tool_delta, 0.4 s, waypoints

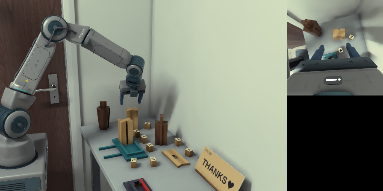R -55 526 1439, -11 87 47, 97 0 24, 75. Camera 703, 0 33 95, 100 -1 0

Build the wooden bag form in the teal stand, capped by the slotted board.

R532518547495504508500
